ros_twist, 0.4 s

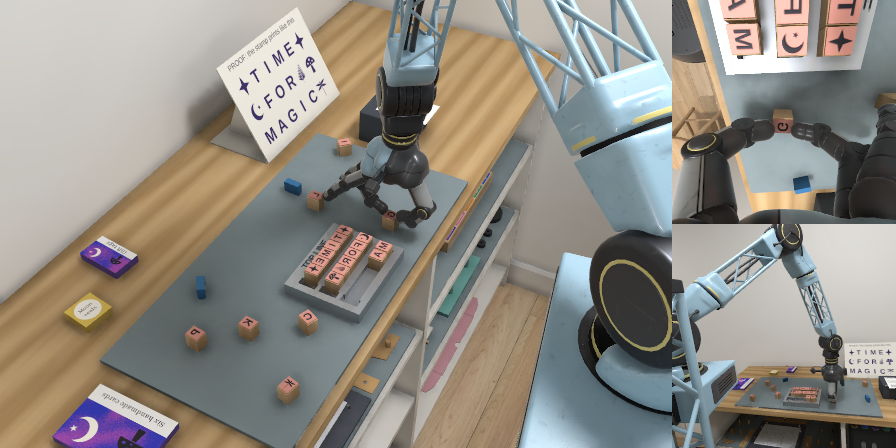R 477 -446 36, 3 -2 -100, 97 -22 4, 19, tips 0 -23 158, 30 121 160, 0 18 160, -30 121 160. Base. Camera 199 599 996, 26 -69 -67, -94 -35 0

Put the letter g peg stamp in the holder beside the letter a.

twist: {linear: {x: 0.000, y: -0.001, z: 0.018}, angular: {x: 0.00, y: 0.00, z: 0.00}}
gripper: {position: 0.004}
thumb: {thumb_x: 0.000, thumb_y: 0.000, thumb_z: 0.000}
index: {index_x: 0.000, index_y: -0.023, index_z: 0.016}
middle: {middle_x: 0.000, middle_y: -0.003, middle_z: 0.000}
ring: {ring_x: 0.000, ring_y: -0.025, ring_z: 0.017}
cmd_vel: {linear: {x: 0.000, y: 0.000}, angular: {z: 0.000}}
